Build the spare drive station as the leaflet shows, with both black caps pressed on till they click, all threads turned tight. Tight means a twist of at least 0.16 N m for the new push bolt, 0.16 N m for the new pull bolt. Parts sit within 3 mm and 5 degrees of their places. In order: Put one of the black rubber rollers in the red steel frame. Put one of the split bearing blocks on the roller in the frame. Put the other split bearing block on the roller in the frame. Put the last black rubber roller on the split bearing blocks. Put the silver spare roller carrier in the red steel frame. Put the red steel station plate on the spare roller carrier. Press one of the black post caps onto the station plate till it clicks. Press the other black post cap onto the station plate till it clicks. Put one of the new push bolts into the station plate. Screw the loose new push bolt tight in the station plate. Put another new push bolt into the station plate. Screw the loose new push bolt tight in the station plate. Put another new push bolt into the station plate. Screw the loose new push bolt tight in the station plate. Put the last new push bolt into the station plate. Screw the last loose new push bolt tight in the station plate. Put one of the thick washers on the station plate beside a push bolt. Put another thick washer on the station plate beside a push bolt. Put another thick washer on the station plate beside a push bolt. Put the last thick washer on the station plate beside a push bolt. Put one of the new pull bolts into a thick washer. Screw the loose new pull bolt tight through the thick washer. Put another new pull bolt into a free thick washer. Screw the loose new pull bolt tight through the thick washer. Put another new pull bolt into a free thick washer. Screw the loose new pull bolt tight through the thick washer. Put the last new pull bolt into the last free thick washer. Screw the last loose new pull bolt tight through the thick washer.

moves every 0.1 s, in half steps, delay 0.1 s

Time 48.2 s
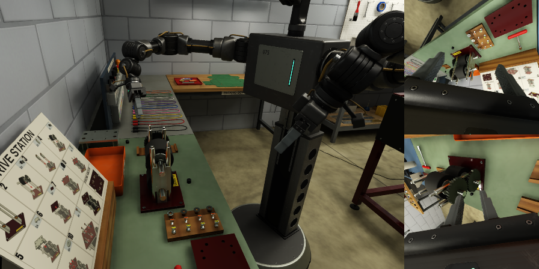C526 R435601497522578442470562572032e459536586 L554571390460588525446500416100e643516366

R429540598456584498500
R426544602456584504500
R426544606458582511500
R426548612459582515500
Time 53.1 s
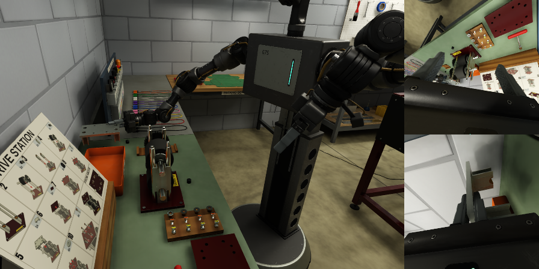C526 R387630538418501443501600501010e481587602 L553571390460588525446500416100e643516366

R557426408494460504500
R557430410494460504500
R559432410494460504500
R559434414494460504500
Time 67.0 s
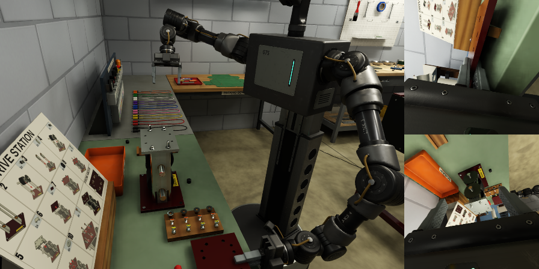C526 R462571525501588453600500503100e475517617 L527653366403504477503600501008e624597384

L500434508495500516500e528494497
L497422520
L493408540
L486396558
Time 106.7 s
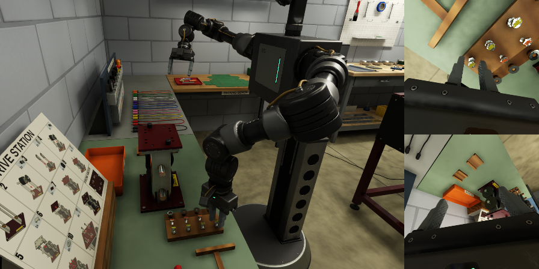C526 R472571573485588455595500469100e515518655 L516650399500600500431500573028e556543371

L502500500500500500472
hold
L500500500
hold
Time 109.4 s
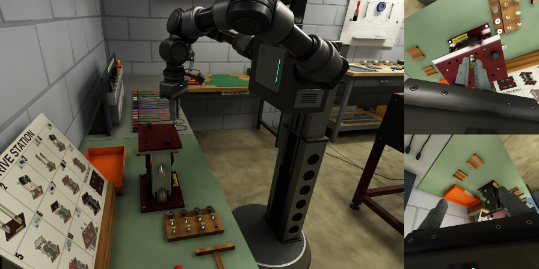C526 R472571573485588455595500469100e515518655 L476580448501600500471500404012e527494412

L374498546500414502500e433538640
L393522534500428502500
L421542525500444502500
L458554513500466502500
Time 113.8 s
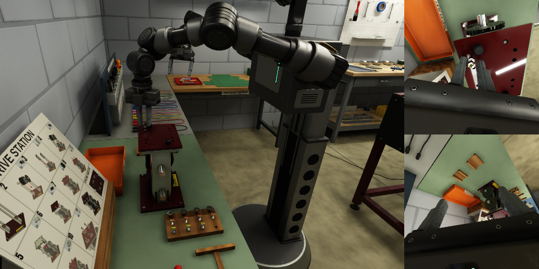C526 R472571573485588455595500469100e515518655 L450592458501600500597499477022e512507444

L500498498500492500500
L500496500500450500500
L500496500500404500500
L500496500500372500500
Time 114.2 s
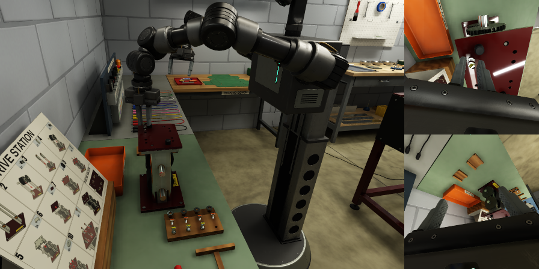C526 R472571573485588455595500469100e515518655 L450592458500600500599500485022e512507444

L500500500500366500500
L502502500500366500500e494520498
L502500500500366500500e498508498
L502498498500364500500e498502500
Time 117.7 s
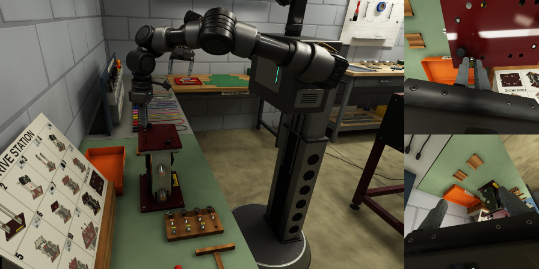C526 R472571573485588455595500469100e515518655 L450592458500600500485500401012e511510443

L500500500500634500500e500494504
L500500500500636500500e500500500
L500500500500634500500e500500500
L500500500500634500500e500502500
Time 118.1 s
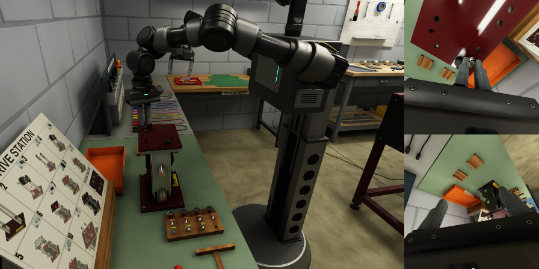C526 R472571573485588455595500469100e515518655 L450592458500600500413500450012e511508443

L500500500500634500500e498500504
L500500500500636500500e500500500
L500500500500634500500e500500500
L500500500500634500500e500500500
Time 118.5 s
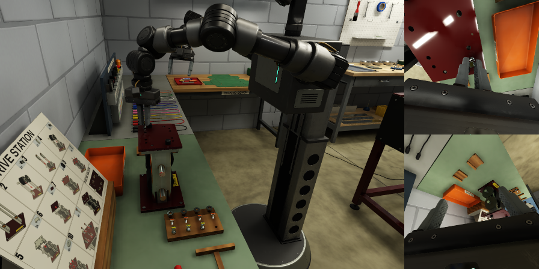C526 R472571573485588455595500469100e515518655 L450592458500600500406500535012e511508443

L500500500500634500500e500500500
L500500500500636500500e500500500
L500500500500634500500e500500500
L500500500500634500500e500500498
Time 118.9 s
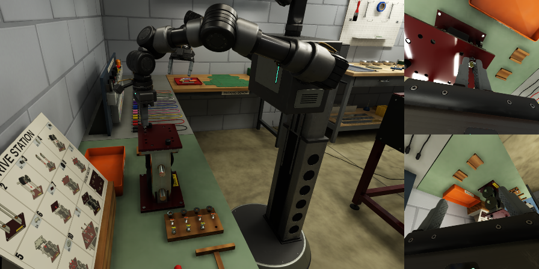C526 R472571573485588455595500469100e515518655 L450592458500600500468500595012e511508443

L500500500500634500500e500500498
L500500500500634500500e500500498
L500500500500634500500e498502502
L500500500500634500500e498502502
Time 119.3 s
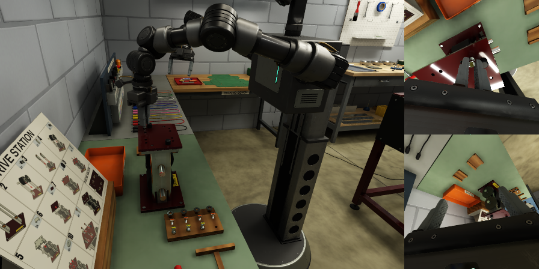C526 R472571573485588455595500469100e515518655 L450592458500600500543500590012e511508443

L500500500500636500500e498500504
L500500500500636500500e500498502
L500500502500628500510
L500500500500584500509
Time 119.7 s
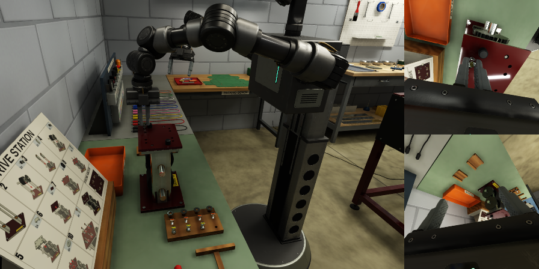C526 R472571573485588455595500469100e515518655 L450592458500600500597500524012e511508443

L500500500500538498500
L500500500
L500500500500492500500
L500500498500450500500
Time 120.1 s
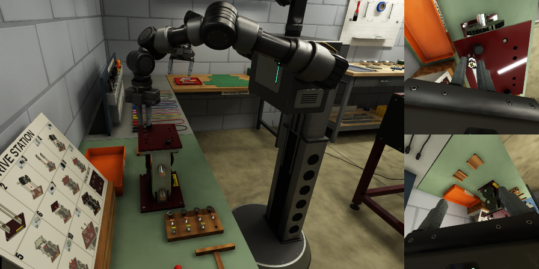C526 R472571573485588455595500469100e515518655 L450592458500600500597499475021e512507444

L500498498500404500500
L500500500500374500500
L500500500500366500500
L502500500500366500500e494516498
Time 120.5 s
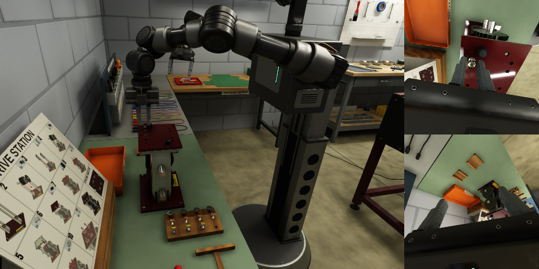C526 R472571573485588455595500469100e515518655 L450592458500600500599500515021e511510444

L502500500500366500500e498506498
L502500500498366500500e502500496
L500500500498364500500e502500500
L500498500500364500500e500498500
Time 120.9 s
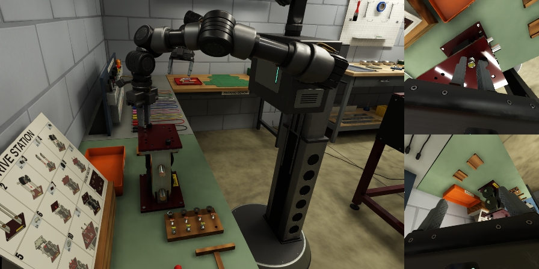C526 R472571573485588455595500469100e515518655 L450592458500600500542500591021e510512443

L500500500500364500500e500500500
L500500500500364500500e500502498
L500500500500366500500e500502498
L500498500500364500500e500500500
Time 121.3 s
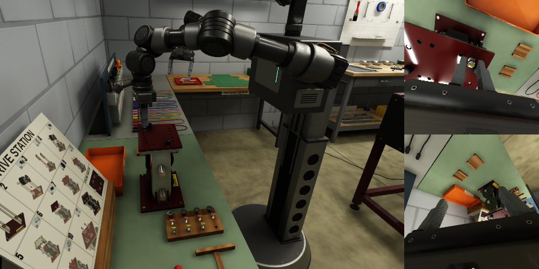C526 R472571573485588455595500469100e515518655 L450592458500600500466500594021e510512443

L502500498500364500500e500498498
L500500500498364500500e502498500
L500500500498366500500e502498500
L500498500500366500500e500500500
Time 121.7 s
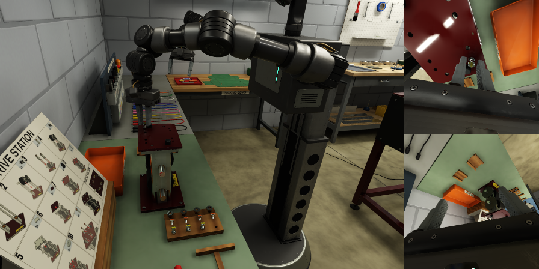C526 R472571573485588455595500469100e515518655 L450592458500600500406500533021e510512443

L502500498500366500500e500502498
L500500498500366500500e500500500
L500500500500368500500e500500502
L500498500500366500500e500500500
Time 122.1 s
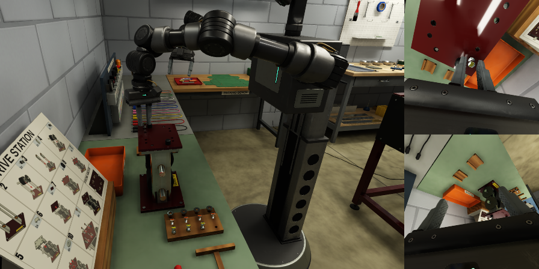C526 R472571573485588455595500469100e515518655 L450592458500600500421500439021e510512443

L502500500500364500500e500500500
L500500500500364500500e500504500
L500500500500372500500e500504500
L500500500500414500500
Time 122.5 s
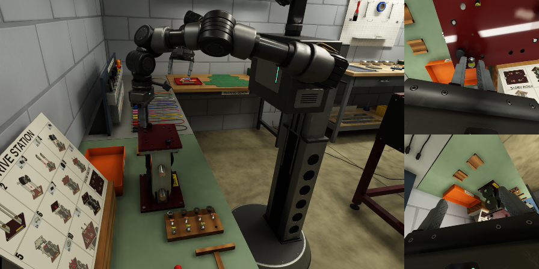C526 R472571573485588455595500469100e515518655 L450592458500600500497500400021e510512443

L502500500500462500487
L502500500500492500500
hold
hold
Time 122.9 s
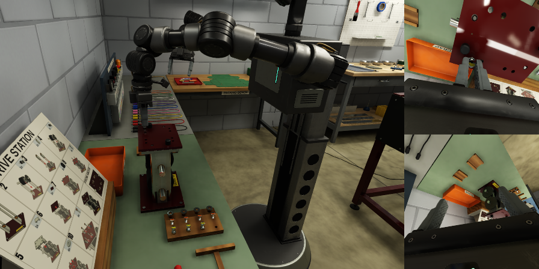C526 R472571573485588455595500469100e515518655 L450592458500600500534500406012e510513443

hold
hold
L500500500500550500500
L500500500500598500500
L500500500500630500500
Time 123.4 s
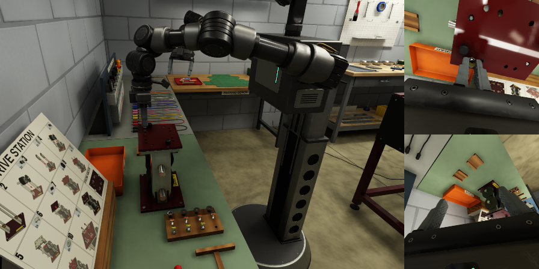C526 R472571573485588455595500469100e515518655 L450592458500600500517500401012e510512443

L500500500500634500500
L500500500500636500500e504484502
L500500500500634500500e500496502
L500500500500634500500e498500504
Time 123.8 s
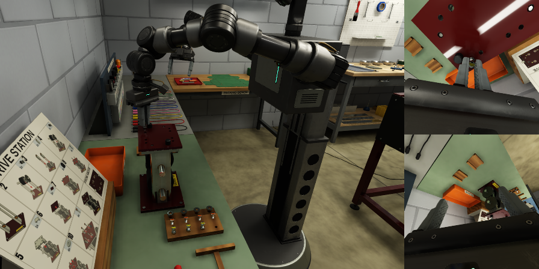C526 R472571573485588455595500469100e515518655 L450592458500600500435500424012e511508443

L500500500500634500500e498504502
L500500500500634500500
L500500500500636500500e500500500
L500500500500636500500e500500500
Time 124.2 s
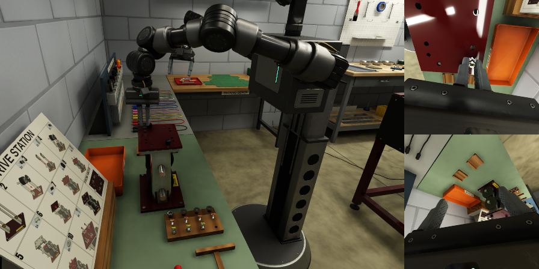C526 R472571573485588455595500469100e515518655 L450592458500600500400500491012e511508443

L500500500500634500500e498506500
L500500500500634500500e500500500
L500500500500634500500e500502500
L500500500500636500500e500500500
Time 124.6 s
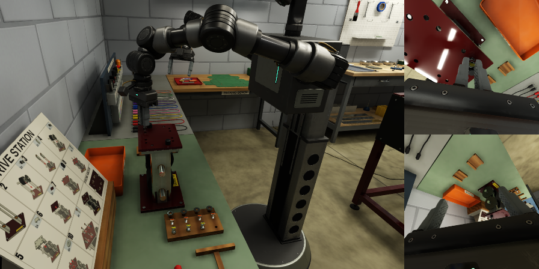C526 R472571573485588455595500469100e515518655 L450592458500600500438500578012e511509443

L500500500500636500500e500500500
L500500500500636500500e500498500
L500500500500636500500e500498500
L500500500500636500500e500500500
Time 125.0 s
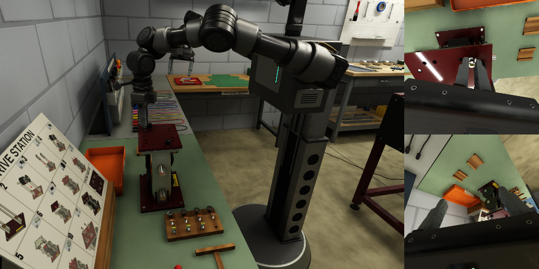C526 R472571573485588455595500469100e515518655 L450592458500600500511500599012e511508443

L500500500500634500500e500500500
L500500500500634500500e500500500
L500500500500634500500e500498500
L500500500500634500500e500498500
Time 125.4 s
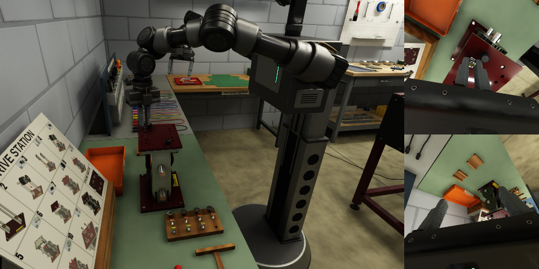C526 R472571573485588455595500469100e515518655 L450592458500600500589500545012e511508443

L500500500500628500510
L500500500500586498509
hold
L500498502500508500500
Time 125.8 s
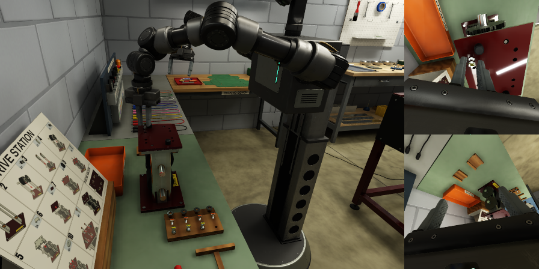C526 R472571573485588455595500469100e515518655 L450592458500600500597500476021e512507444

L500498500500492500500
L500500498500450500500
L502500498500404500500
L500500498500372502500
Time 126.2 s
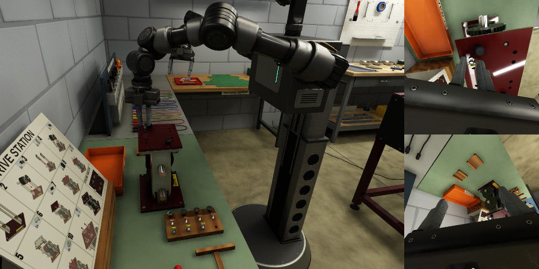C526 R472571573485588455595500469100e515518655 L450592458500600499599499485021e511507444

L500500500500366500500
L500502500500364500500
L502500500500366500500e496510502
L502500500500368500500e500498498
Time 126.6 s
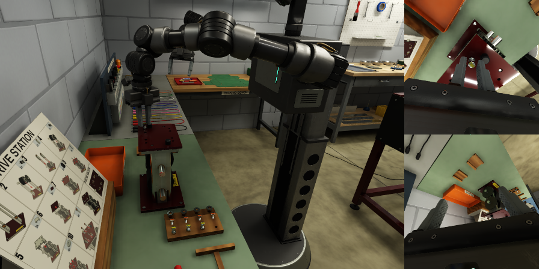C526 R472571573485588455595500469100e515518655 L450592458500600500576500565021e510513443

L502498500500366500500e502494498
L500498500500366500500e500498502
L500500500500366500500e500498500
L500500500500366500500e500500498
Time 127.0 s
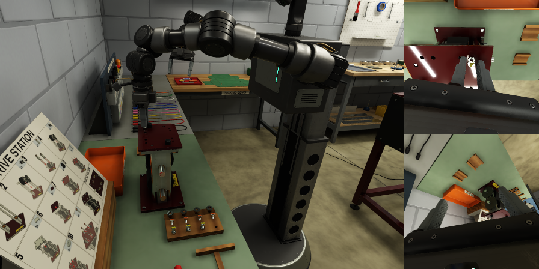C526 R472571573485588455595500469100e515518655 L450592458500600500488500599021e510512443

L500500500498366500500e502498500
L500500498498366500500e500500504
L500498500500366500500e500500502
L502500500500364500500e500502498
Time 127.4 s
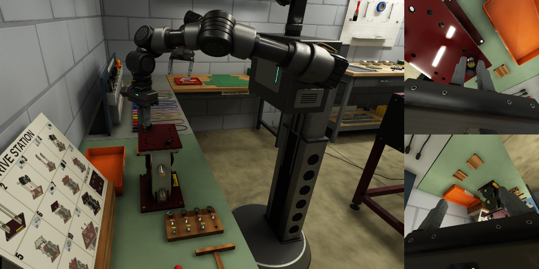C526 R472571573485588455595500469100e515518655 L450592458500600500422500563021e510512443

L500500500500364500500e502496498
L500500500500366500500e500498500
L500500500500366500500e500500500
L502500500500366500500e498504500
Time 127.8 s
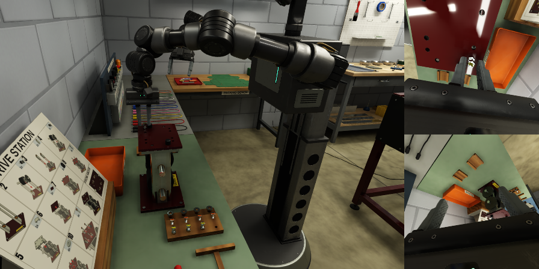C526 R472571573485588455595500469100e515518655 L450592458500600500405500468021e510512443

L502500498500366500500e498500502
L500500500500366500500e500500500
L500500500500364500500e500500500
L500498500500366500500e500504498
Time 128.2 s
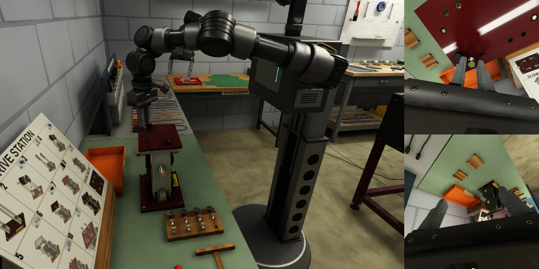C526 R472571573485588455595500469100e515518655 L450592458500600500464500407021e510512443

L502500500500374500500e498506500
L500500500500414500500
L500500500500460500487
hold
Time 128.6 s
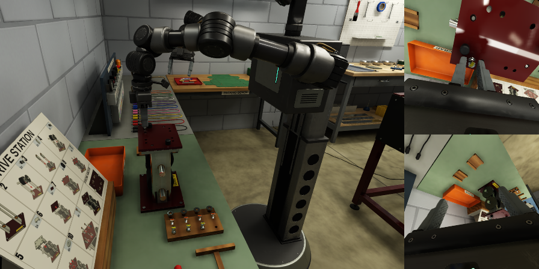C526 R472571573485588455595500469100e515518655 L450592458500600500533500406021e510513443

hold
hold
L502500500
hold
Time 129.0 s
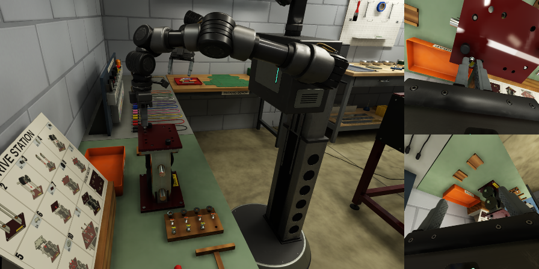C526 R472571573485588455595500469100e515518655 L450592458500600500535500406013e510513443

hold
L500500500
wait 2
L500500500500550500500e504484502
L500500500500598500500
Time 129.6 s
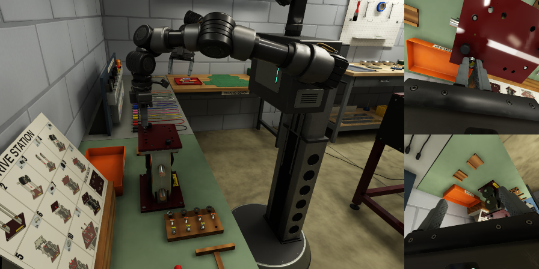C526 R472571573485588455595500469100e515518655 L450592458500600500533500406012e510513443

L500500500500630500500
L500500500500632500500
L500500500500634500500e502490502
L500500500500634500500e500500500
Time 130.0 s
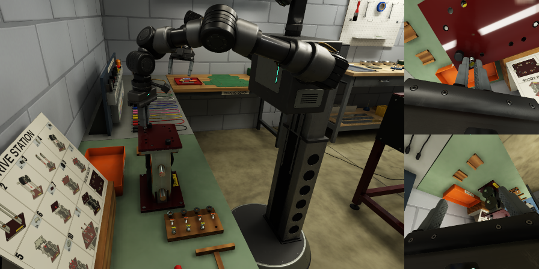C526 R472571573485588455595500469100e515518655 L450592458500600500453500412012e511509443

L500500500500634500500e498504502
L500500500500634500500e500502500
L500500500500634500500e500500502
L500500500500634500500e500500500
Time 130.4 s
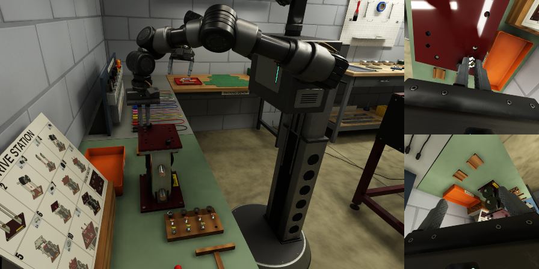C526 R472571573485588455595500469100e515518655 L450592458500600500402500480012e511509443

L500500500500636500500e500500500
L500500500500636500500e500502498
L500500500500634500500e500500500
L500500500500636500500e502498498
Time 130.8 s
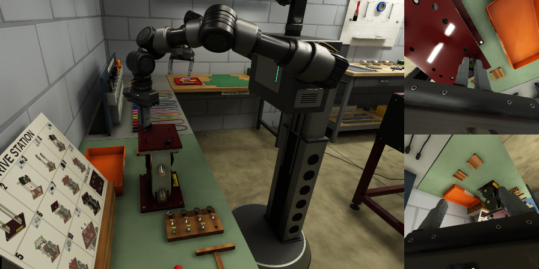C526 R472571573485588455595500469100e515518655 L450592458500600500422501563012e511509443

L500500500500636500500e500500500
L500500500500636500500e500502498
L500500500502634500500e500500498
L500500500502634500500e500500498
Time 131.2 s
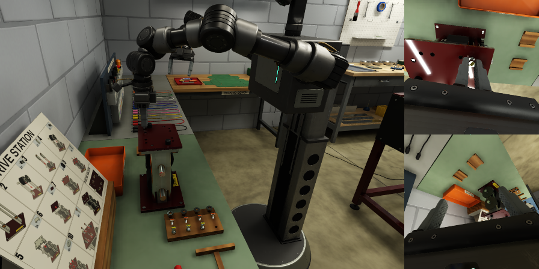C526 R472571573485588455595500469100e515518655 L450592458500600499500501600012e511509443

L500500500500634500500e500500500
L500500500500636500500e500502500
L500500500500636500500e500500500
L500500500500636500500e500500500
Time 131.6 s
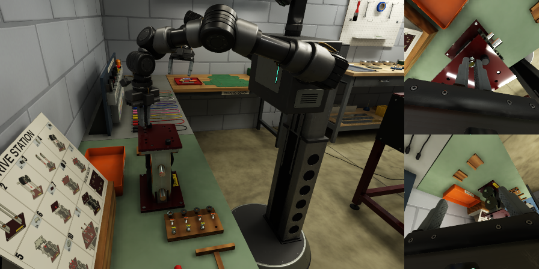C526 R472571573485588455595500469100e515518655 L450592458500600500577500563012e511509443

L500500500500634500500e500498500
L500500500500628500510
L500500500500586500509
hold
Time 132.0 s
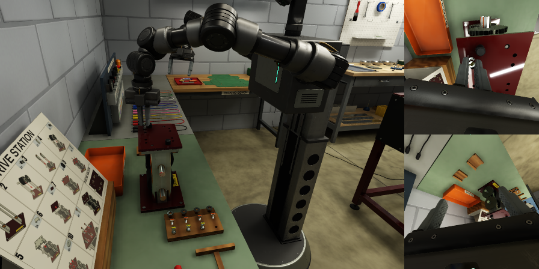C526 R472571573485588455595500469100e515518655 L450593458500600500599500484015e511508443

hold
L500500500500492500500
L500500500500452500500
L500500500500408500500
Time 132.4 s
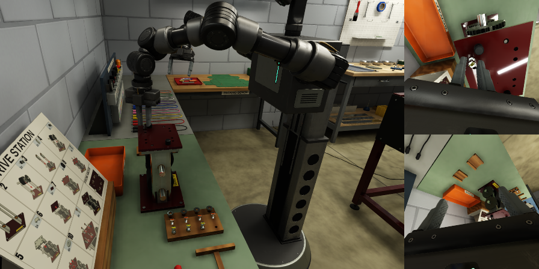C526 R472571573485588455595500469100e515518655 L450593458500600499597500477021e512507443

L500500500500378500500
L500502500500370500500
L502502498500370500500
L502500498500370500500e498510498
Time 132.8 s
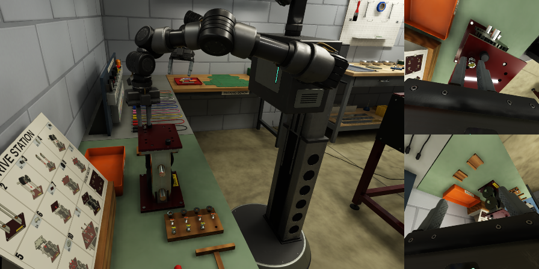C526 R472571573485588455595500469100e515518655 L450593458500600500585500553021e510511443

L502500498500372500500e500498500
L500500500500370500500e502494500
L500500502500372500500e500498502
L500498500500372500500e500500500
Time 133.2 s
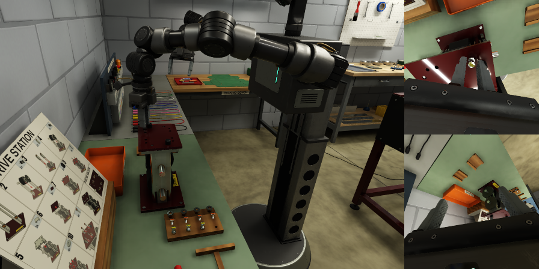C526 R472571573485588455595500469100e515518655 L450593458500600500526500597021e510513443

L500500500500370500500e500500500
L500500498500370500500e500502498
L500500498500370500500e498502502
L502498500498370500500e500500502
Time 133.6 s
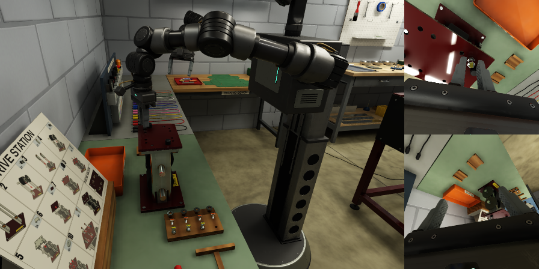C526 R472571573485588455595500469100e515518655 L450593458500600500436500577021e510513443

L502500500498370500500e500500502
L500500500500370500500e500498500
L500500500500370500500e502500496
L500500500500370500500e502496498
